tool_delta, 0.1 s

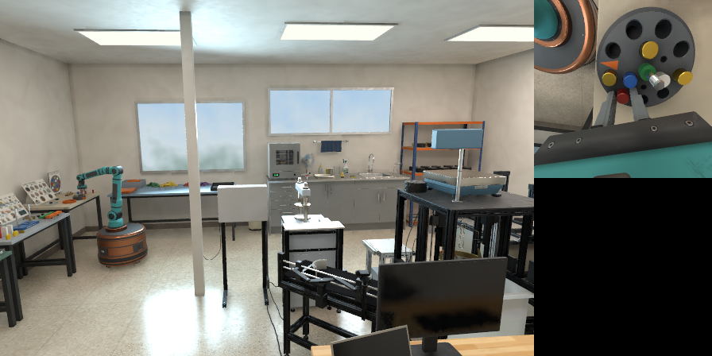R -2453 841 4066, 0 100 0, -88 0 -48, 25. Base. Camera 897, 0 16 99, 100 1 0

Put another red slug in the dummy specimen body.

R499500492500500500509
